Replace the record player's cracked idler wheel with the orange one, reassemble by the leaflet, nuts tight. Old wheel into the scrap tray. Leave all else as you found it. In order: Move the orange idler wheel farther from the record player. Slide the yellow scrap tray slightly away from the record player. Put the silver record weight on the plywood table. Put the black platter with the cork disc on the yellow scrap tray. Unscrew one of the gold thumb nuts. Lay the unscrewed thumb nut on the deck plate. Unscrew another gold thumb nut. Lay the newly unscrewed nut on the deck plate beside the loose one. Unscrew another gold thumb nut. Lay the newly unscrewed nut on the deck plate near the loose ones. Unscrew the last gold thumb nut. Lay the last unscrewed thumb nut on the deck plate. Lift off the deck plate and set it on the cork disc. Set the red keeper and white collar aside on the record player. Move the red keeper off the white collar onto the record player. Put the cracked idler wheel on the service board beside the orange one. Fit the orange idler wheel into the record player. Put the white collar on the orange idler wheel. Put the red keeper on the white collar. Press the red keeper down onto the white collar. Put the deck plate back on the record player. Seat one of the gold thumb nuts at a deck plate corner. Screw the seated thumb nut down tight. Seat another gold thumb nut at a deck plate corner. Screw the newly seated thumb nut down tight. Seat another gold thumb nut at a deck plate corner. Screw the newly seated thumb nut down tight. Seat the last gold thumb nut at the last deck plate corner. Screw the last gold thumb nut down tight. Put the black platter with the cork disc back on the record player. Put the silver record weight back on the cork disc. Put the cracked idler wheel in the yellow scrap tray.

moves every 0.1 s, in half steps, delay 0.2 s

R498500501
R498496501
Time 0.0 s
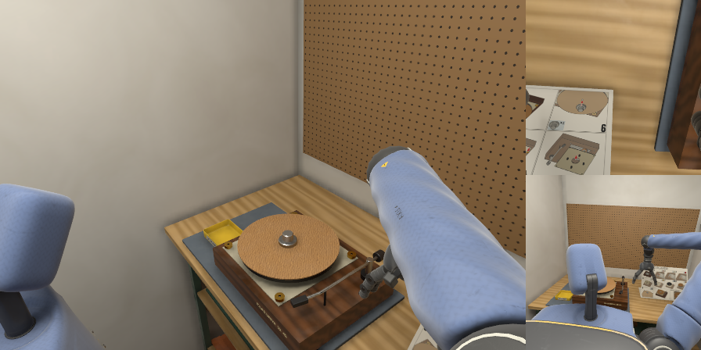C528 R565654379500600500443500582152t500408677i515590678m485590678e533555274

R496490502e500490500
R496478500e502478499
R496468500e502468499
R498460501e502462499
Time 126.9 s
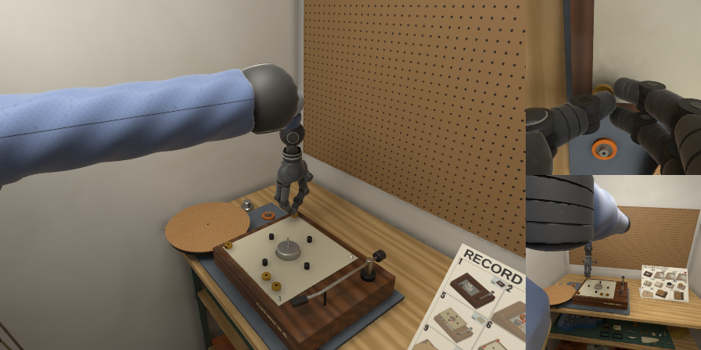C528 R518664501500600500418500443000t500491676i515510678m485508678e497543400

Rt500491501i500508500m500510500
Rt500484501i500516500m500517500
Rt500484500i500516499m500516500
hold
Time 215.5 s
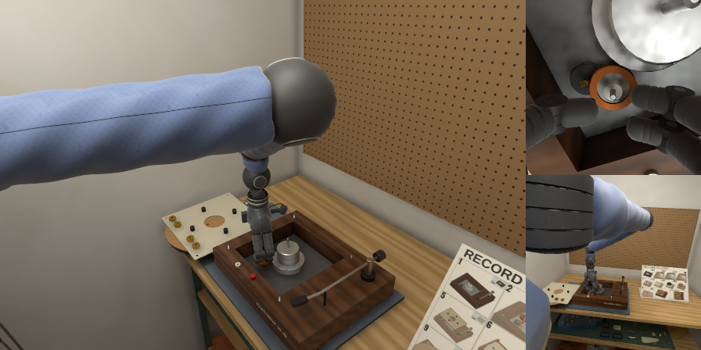C528 R490676461500600500518500402025t500476658i515523660m485523660e507535370

R463498473500500500500
R463500472e502500487
R461500471e503496485
R460500473
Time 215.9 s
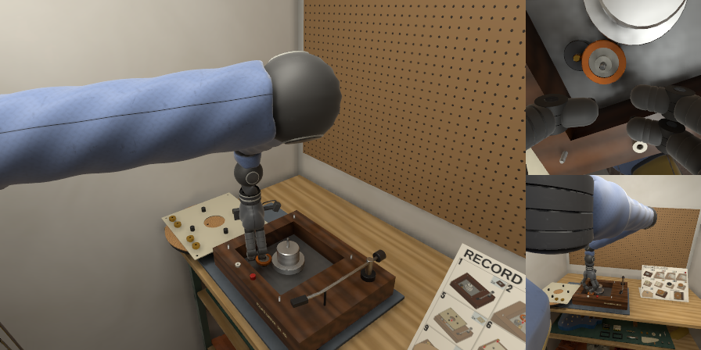C528 R484673456500600500518500402025t500476658i515523660m485523660e508534365

R461500471
R463502472
R466500475
R474500482
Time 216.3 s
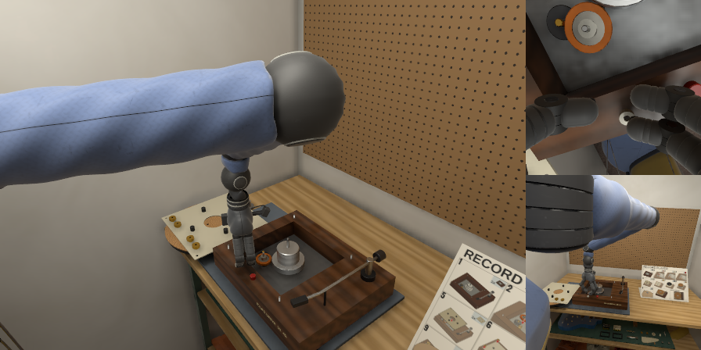C528 R477673451500600500518500402025t500476658i515523660m485523660e508533362

R487500491
hold
hold
R497500501
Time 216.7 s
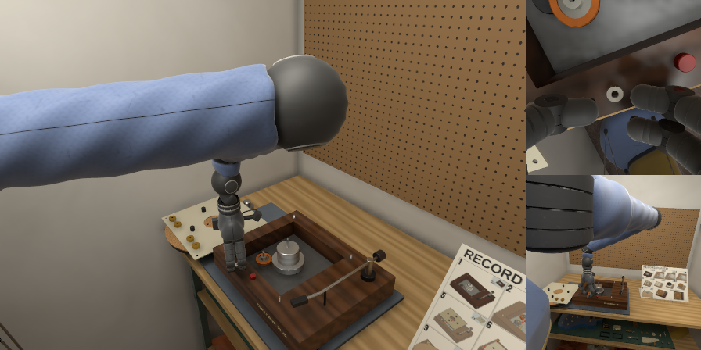C528 R472673447500600500518500402025t500476658i515523660m485523660e509534361

R496504499t500505500i500495500m500495500
R496510499
R498514499i500495500
R498516499t500503500i500495500m500495500
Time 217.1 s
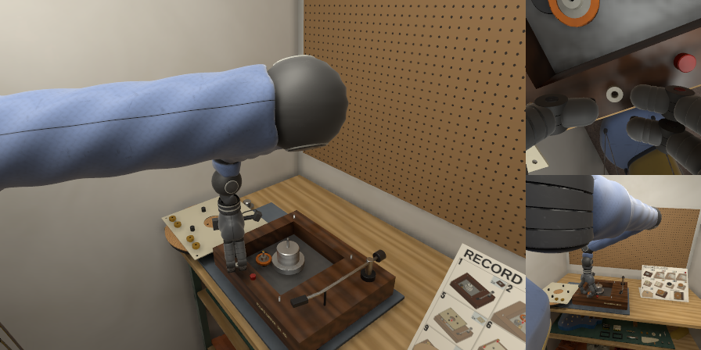C528 R472673447500600500518500402023t500477658i515523660m485522660e509534361

R496514499i500495500m500495500
Rt500503500i500495500m500495500
Rt500503500i500495500m500495500
Rt500504500i500495500m500495500
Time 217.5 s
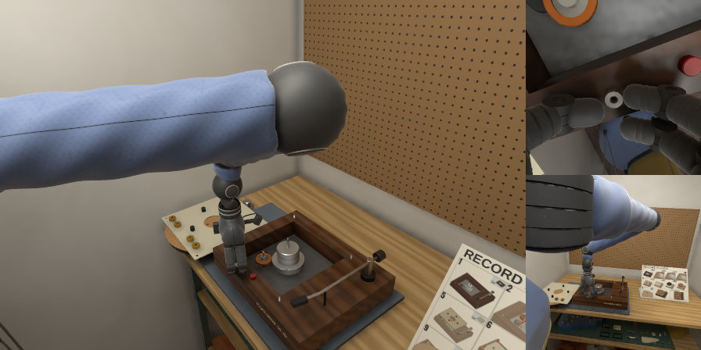C528 R472676447500600500518500402012t500482658i515516660m485516660e509536361

Rt500499500i500499500m500495500
Rm500495500
Rt500501499i500497499m500500499
Rt500505498i500496498m500499499
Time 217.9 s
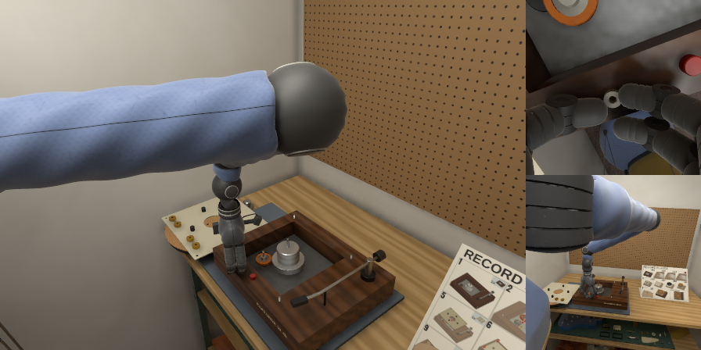C528 R472676447500600500518500402006t500483659i515513661m485510660e509536361

Rt500506497i500495497m500499498
Ri500494497
R500496500
R504486505t500505498
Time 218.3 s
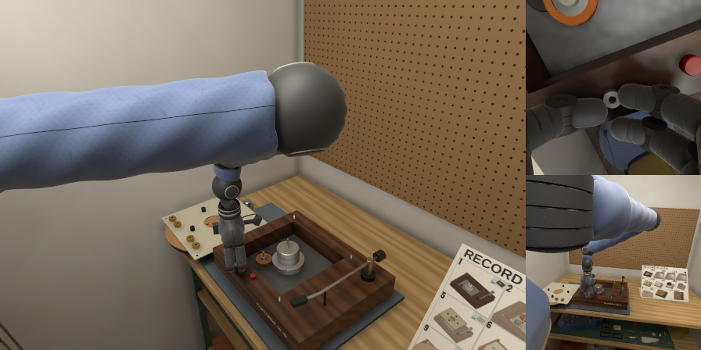C528 R472676447500600500518500402005t500484659i515513661m485508659e509536361

R513484513e500488500
R526492522e499488509
R536498529e498496513
R538498533e497500519
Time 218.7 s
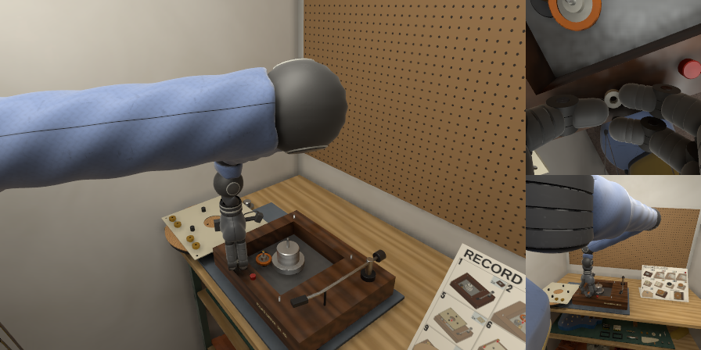C528 R473674448500600500518500402004t500484658i515514661m485507658e509535361

R536502532e497502519
R538500533e497498519
R537500530e497500519
R535500531e497502519
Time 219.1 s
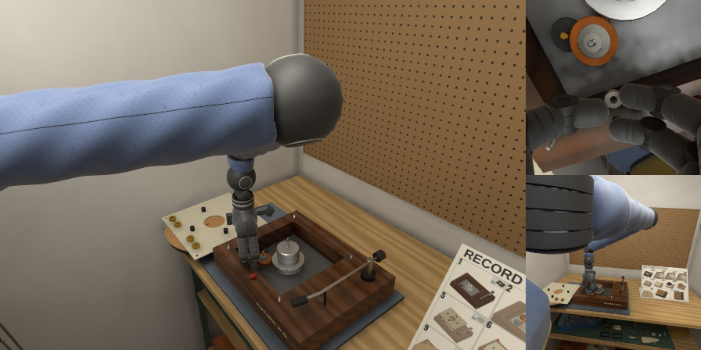C528 R482674455500600500518500402004t500484659i515514662m485507658e508534365

R528508524e498504513
R514516512
R504514505501502498500
hold
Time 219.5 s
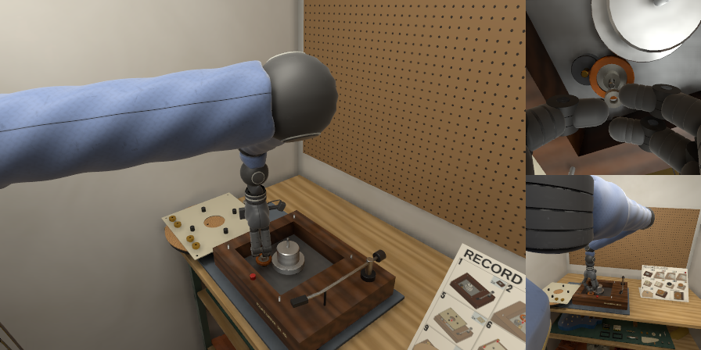C528 R489675461499600500518500402004t500484659i515514662m485507658e507534369

R496502499501500498500i500492495
hold
hold
R498500499
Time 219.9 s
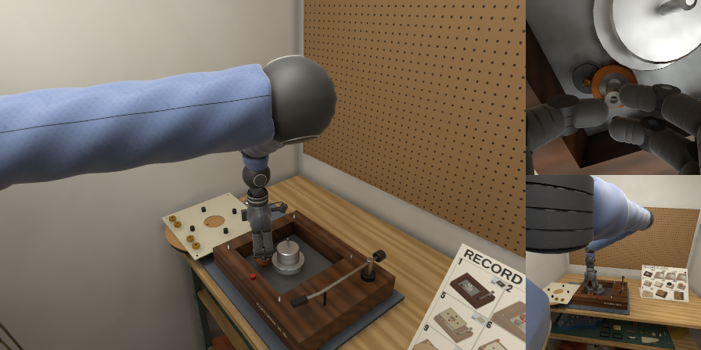C528 R490677462500600500518500402004t500484659i515514662m485507658e507536370

R498502499
R497504498
R497506498
R498506499
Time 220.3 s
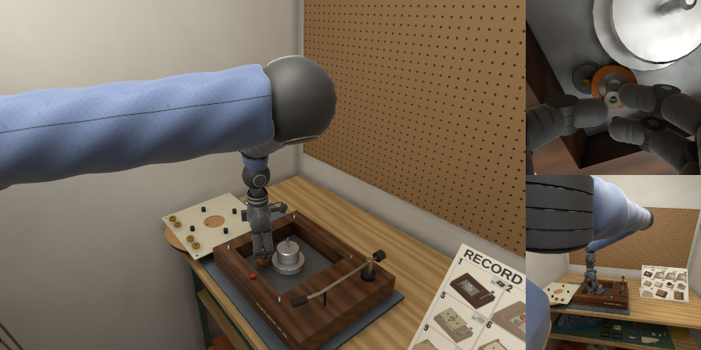C528 R490677461500600500518500402004t500484659i515514661m485507658e507536370

R497506501
R497508501
R497510501
R497510501
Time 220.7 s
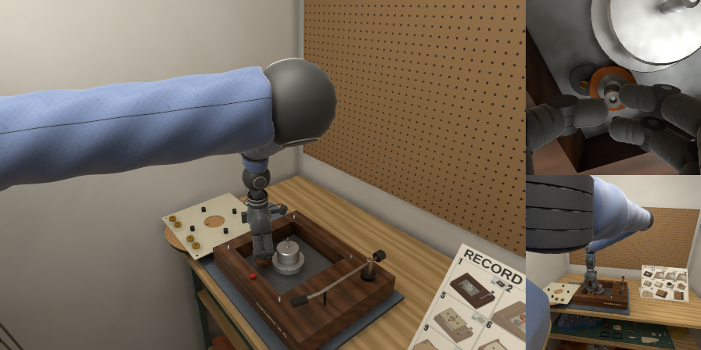C528 R490678461500600500518500402004t500484659i515514661m485507658e507537370

R497510501
R498510499
hold
R497498501
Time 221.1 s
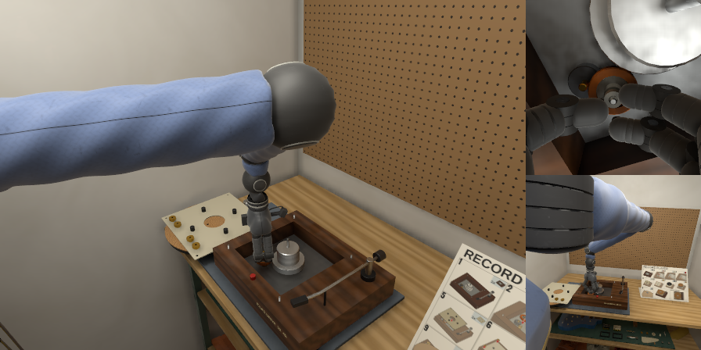C528 R490681461500600500518500402004t500484659i515514661m485507658e507538371

R497498501
hold
hold
hold
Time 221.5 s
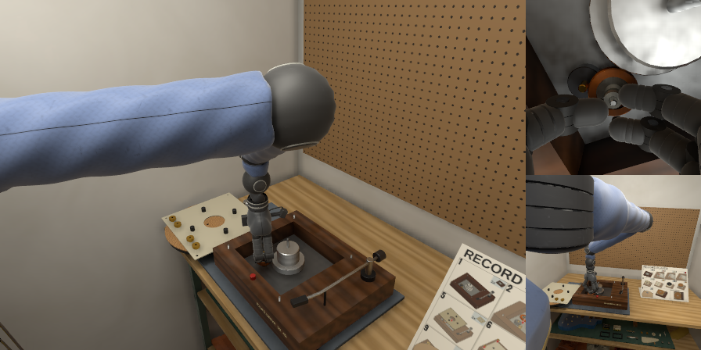C528 R490681461500600500518500402004t500484659i515513661m485507658e507538371

hold
Rt500503498i500494497
Rt500501499i500498499
Rt500499500i500501500m500501500
Rt500498500i500502500m500502500
Rt500496500i500504500m500504500
Rt500491500i500509500m500512501
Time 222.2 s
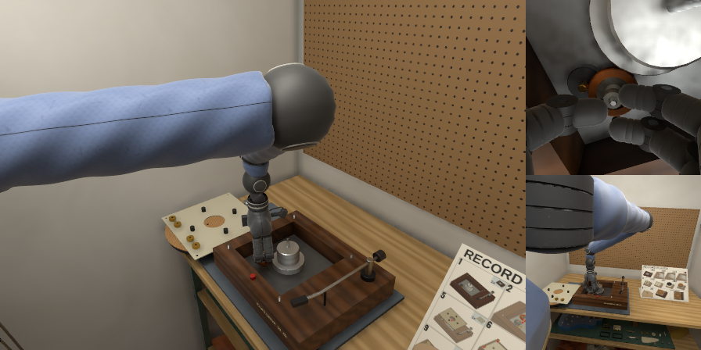C528 R490681461500600500518500402005t500484659i515514661m485508658e507538371

Rt500493500m500513502
Rm500511502
Ri500502499
Ri500501499
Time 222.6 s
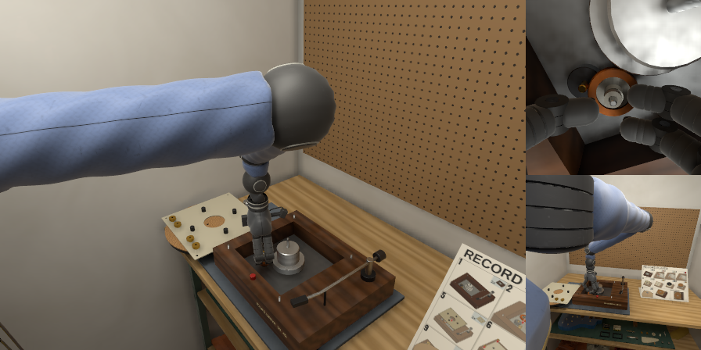C528 R490681461500600500518500402022t500476659i515522661m485519659e507538371

hold
Rm500501500
hold
R496498499
R496496499
R498490499
R498480499
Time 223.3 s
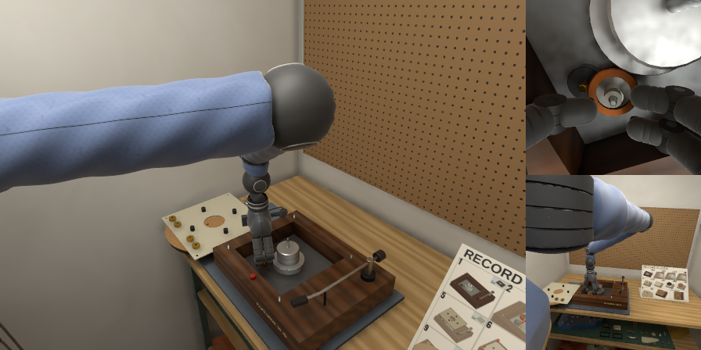C528 R490681461500600500518500402026t500475659i515523660m485523660e507538371

R498464496
R495456489
R490468476
R488488465
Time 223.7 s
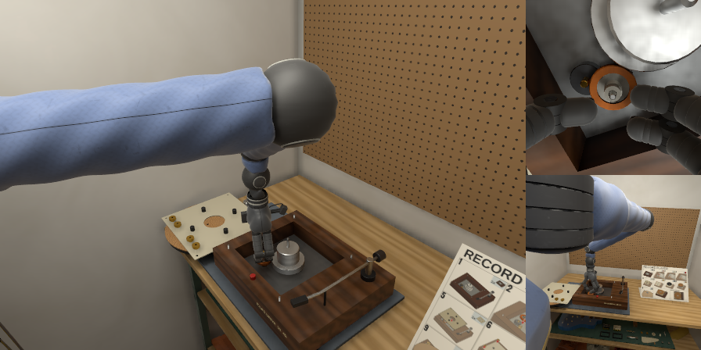C528 R490677461500600501518501402026t500475659i515523660m485523660e507536369

R488498458
R489500456
R486500457499500502500
R486500457e504496466
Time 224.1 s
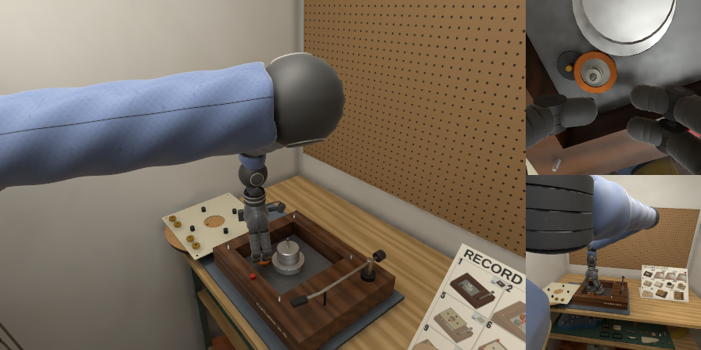C528 R489673454501600501518501402026t500475659i515523660m485523660e508534362

R486502457e504496466
R486502457
R486500457
R486500457
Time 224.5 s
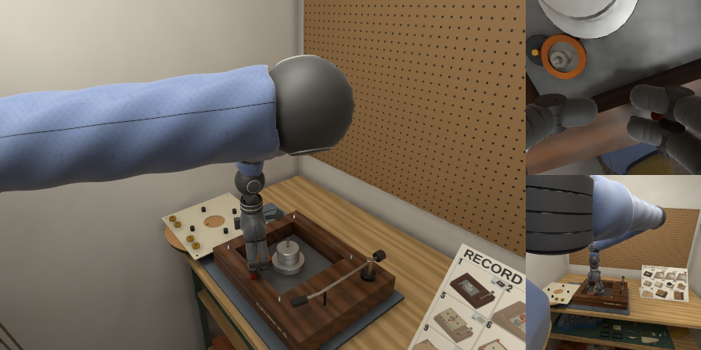C528 R486673445500600500518500402026t500475659i515523660m485523660e509533354

R488500461
R489500466
R490500479
hold
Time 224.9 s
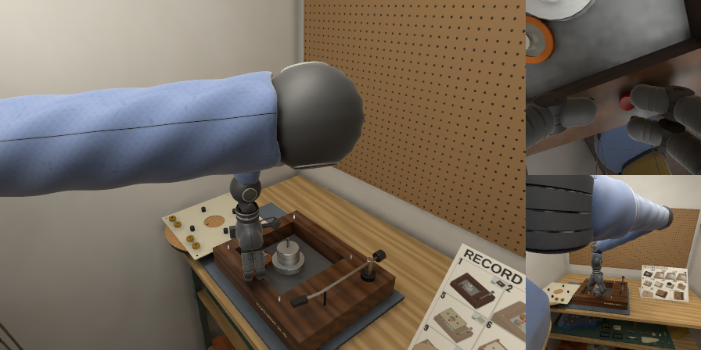C528 R484673436500600501518501402026t500475659i515523660m485523660e510534346

hold
hold
R498508499t500506500i500495500m500495500
R496516499
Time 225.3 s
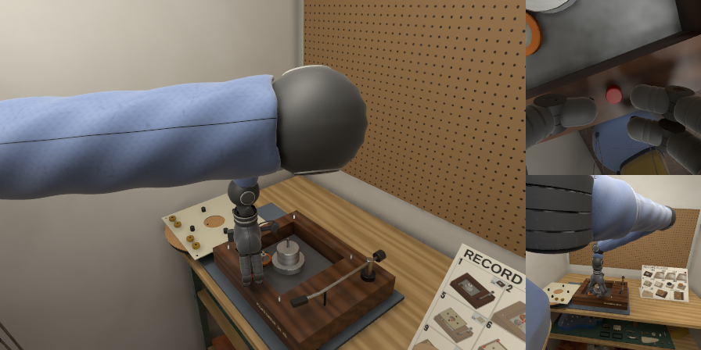C528 R483673433500600500518500402026t500475659i515523660m485523660e510534343

R496518499i500495500m500495500
R496516499t500503500i500495500m500495500
Rt500503500i500495500m500495500
Rt500503500i500495500m500495500
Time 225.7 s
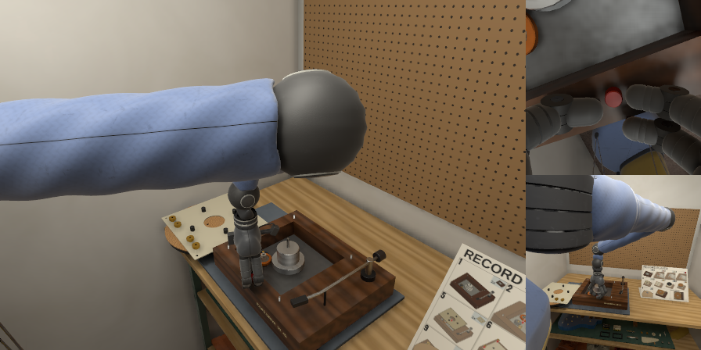C528 R483675433500600500518500402016t500480659i515519660m485519660e510535344

R497500501t500504500i500495500m500495500
Rt500499499i500501500m500495500
Ri500501500m500495500
Rm500495500
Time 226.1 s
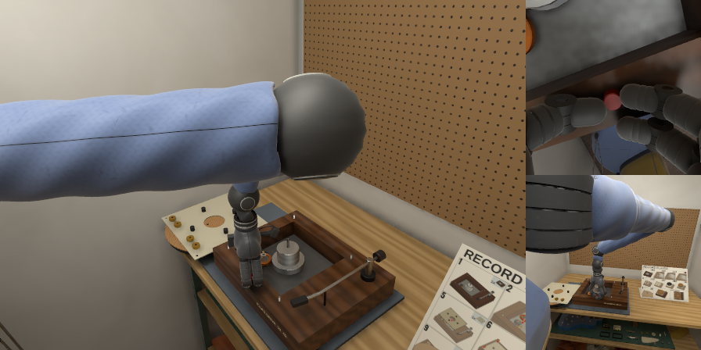C528 R483677433500600500518500402008t500483659i515514660m485513660e510536344

Rt500503499i500497499m500500499
Rt500505498i500495498m500500498
Rt500506498i500494498m500499498
R497498501m500499499
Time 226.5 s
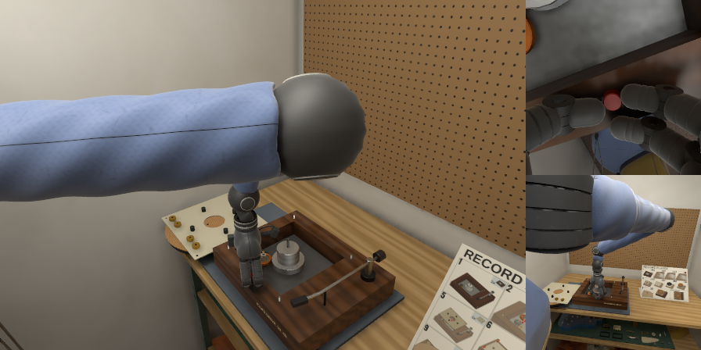C528 R483677433500600500518500402007t500482658i515515660m485508660e510536344

R498490506t500505498e499490509
R501484513m500499500
R505488528i500494497
R507496539
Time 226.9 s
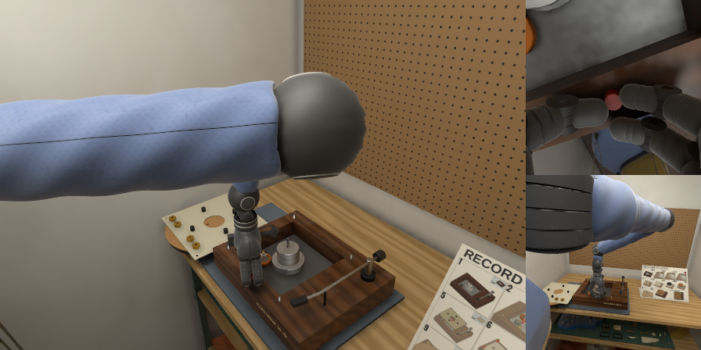C528 R483676434500600500518500402004t500484658i515514661m485508658e510535345

R509500547
R510500550
R511500551
R510498550
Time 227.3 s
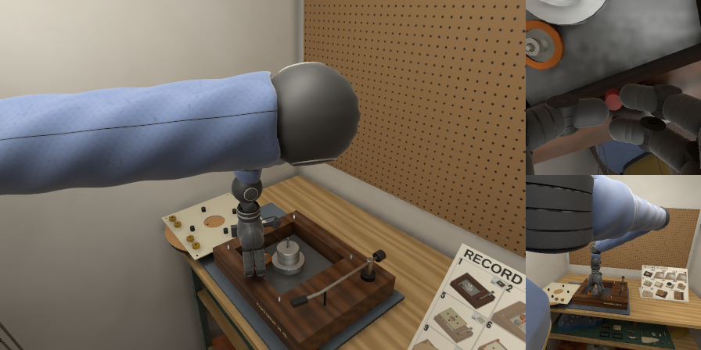C528 R485675441499600500518500402004t500484658i515514661m485507658e510534352

R511498548e493498546
R511500548e492498548
R509500547
R510502543
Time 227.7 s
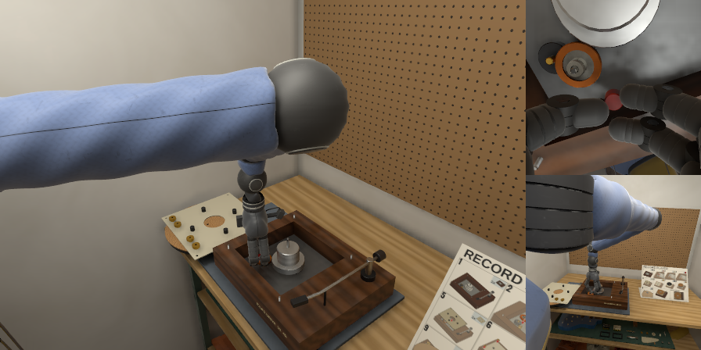C528 R488674452499600500518500402004t500484658i515514661m485507658e509534361

R505512528
R501518513
R498512503
hold
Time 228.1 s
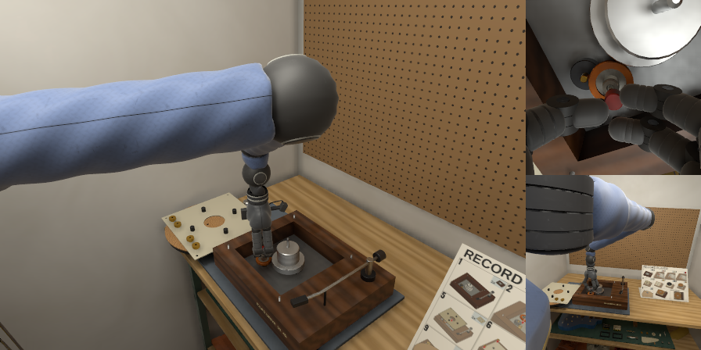C528 R490676461499600500518500402004t500484658i515514661m485507658e507535369

hold
hold
R498502499
R497504498
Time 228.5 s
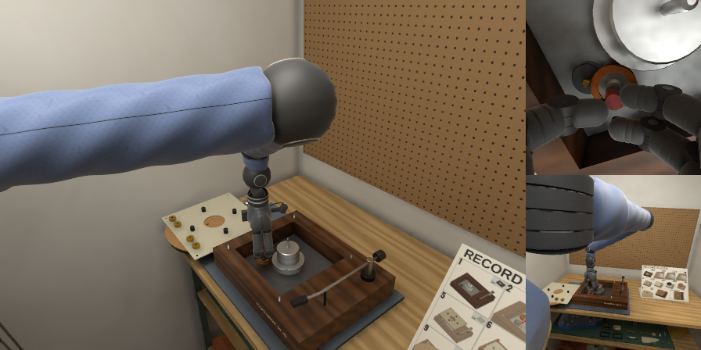C528 R490677461500600500518500402004t500484658i515514661m485507658e507536370

R497504498
R497504498
R497504501
R497504501
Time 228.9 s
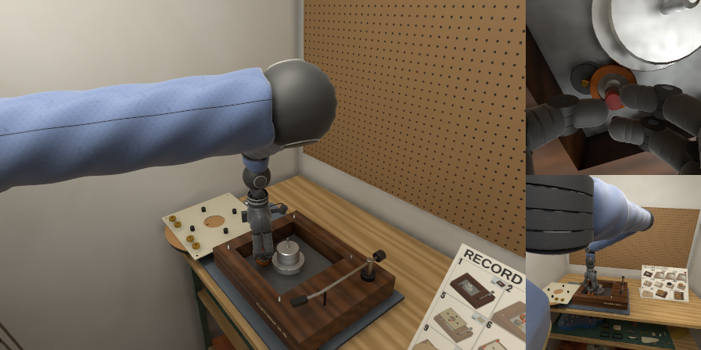C528 R490678461500600500518500402004t500484658i515514661m485507658e507537370

R497506501
R498510499
R498508499
hold
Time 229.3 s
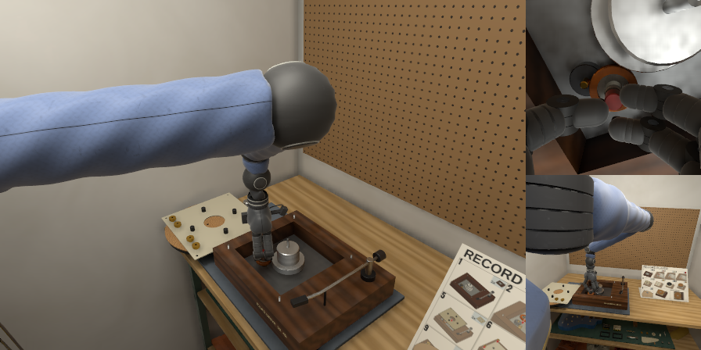C528 R490679461500600500518500402004t500484658i515514661m485507658e507537370

R498500499
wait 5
Rt500502499i500497499
Rt500501500i500499500
Rt500498500i500502500m500502500
Rt500497500i500503500m500503500
R496500499t500496500i500504500m500505500
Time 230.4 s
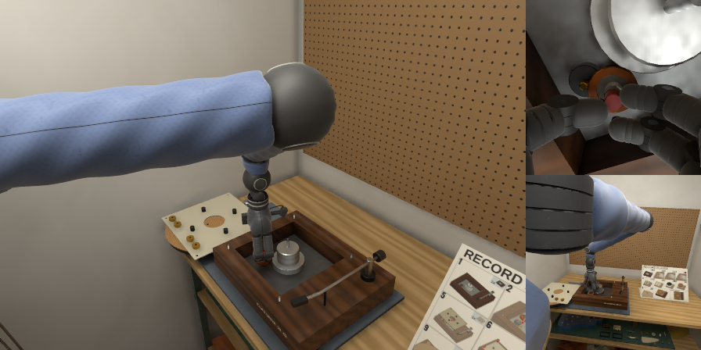C528 R490680461500600500518500402004t500484658i515514661m485507658e507538370

Rt500492500i500508500m500512501
R497498501t500492500m500513501
Rt500495500
Rt500499500m500506501
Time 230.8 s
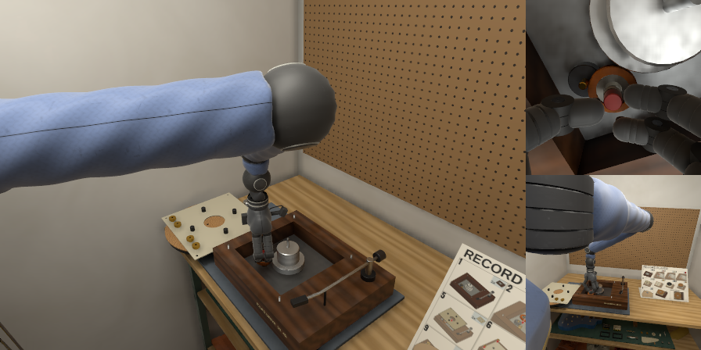C528 R490680461500600500518500402014t500479659i515519661m485512658e507538370

hold
hold
hold
hold
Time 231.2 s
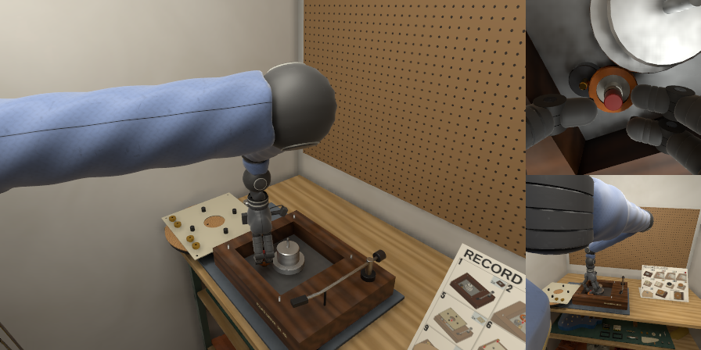C528 R490679461500600500518500402026t500475659i515524661m485523660e507538370

hold
R497494501
R497484501
R500478493
R507478483
R510486478
R511496476498498499500
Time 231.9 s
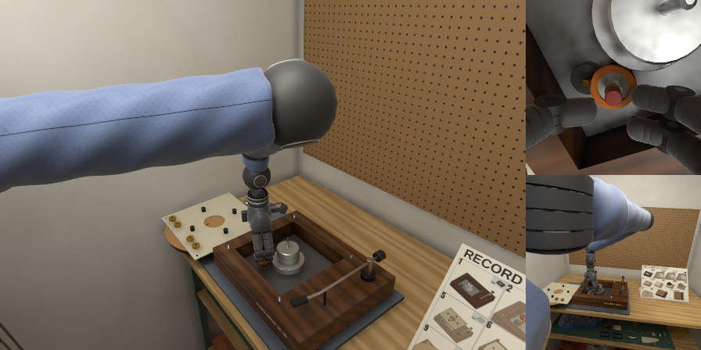C528 R491677461500600500518500402026t500475659i515524661m485523660e507536369

R508506481
R504512491
R499516497
R497516501
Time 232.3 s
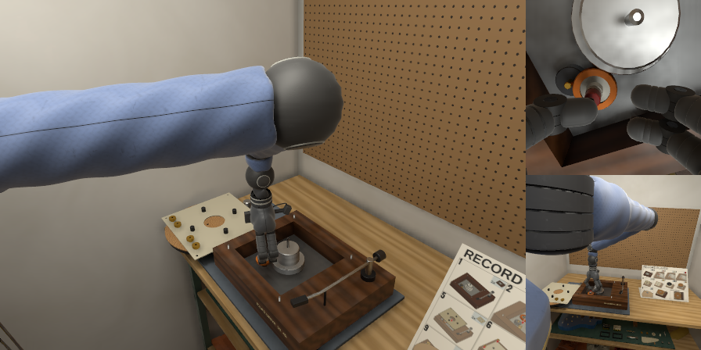C528 R493675456500600500519500402026t500475659i515524661m485523660e508535364

R496516499
R497520498
R498520496
R497518493t500498504
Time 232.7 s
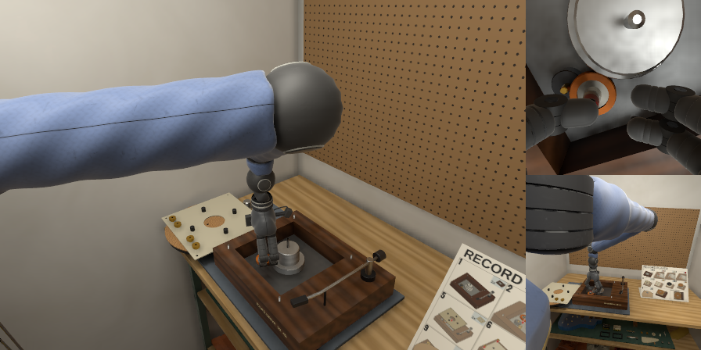C528 R493678456500600500519500402025t500476657i515524661m485523660e508537365

Rt500497505
Rt500496506
Rt500496506
R497504493t500496507
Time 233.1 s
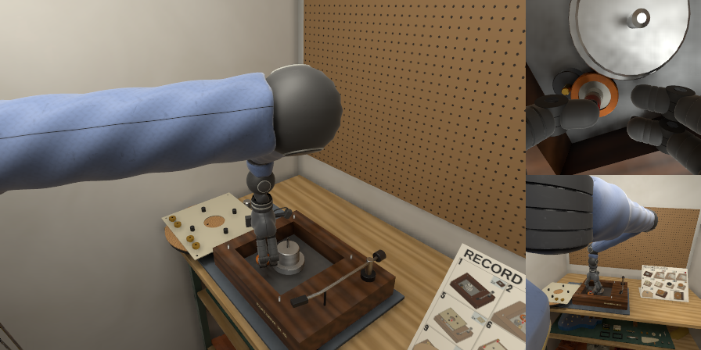C528 R493679457500600501519501402024t500477655i515524661m485523660e508538364

R497484493
R498466496t500496506
R497450501t500498502e498468499
R497448501t500502497e500466493
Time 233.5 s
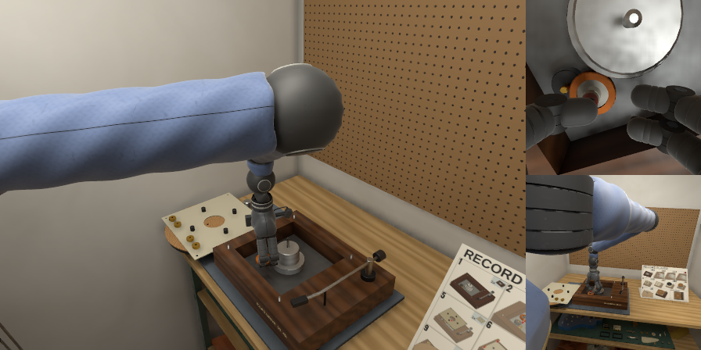C528 R493677456500600501519501402027t500474660i515524661m485523660e508537363

R496456499e500476493
R497472501t500502497e499486497
Re500496500
R497498501
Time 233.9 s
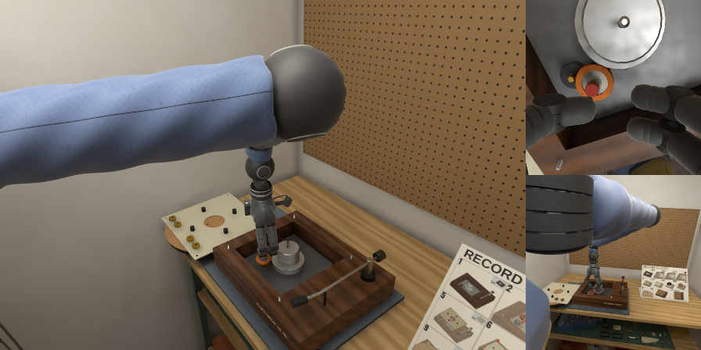C528 R493667456500600500518500402027t500474660i515524661m485523660e508531362

hold
hold
hold
Rm500501501
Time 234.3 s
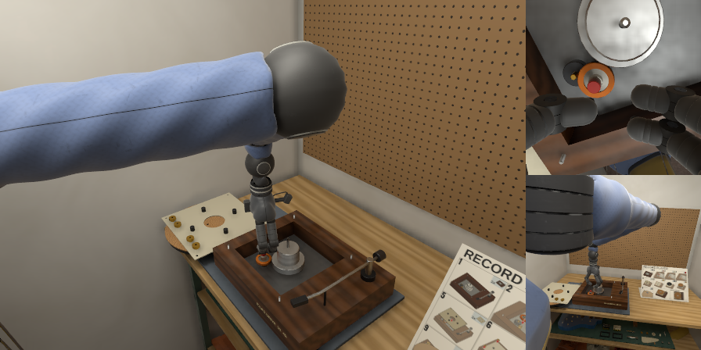C528 R493666456500600500519500402026t500475659i515524661m485523660e508530362

Rt500492507i500508506m500508507
Rt500474517i500528517m500528518
Rt500448520i500551519m500551519
Rt500444510i500556510m500557510
Ri500539501
Rt500481496i500519497m500519497
